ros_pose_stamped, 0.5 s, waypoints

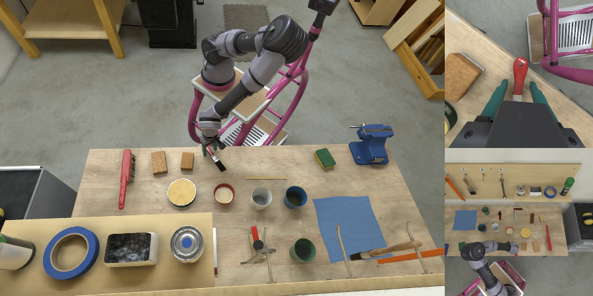R 522 135 17, -1 0 -100, -97 23 1, 48. Camera 940 525 1010, -41 -31 -86, -67 74 5
pose: {position: {x: 0.5222, y: 0.1349, z: 0.0165}, orientation: {x: 0.621, y: -0.784, z: -0.002, w: 0.003}}
gripper: {position: 0.0481}

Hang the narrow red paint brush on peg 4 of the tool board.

pose: {position: {x: 0.5221, y: 0.1356, z: 0.0132}, orientation: {x: 0.624, y: -0.782, z: -0.002, w: -0.002}}
gripper: {position: 0.0081}
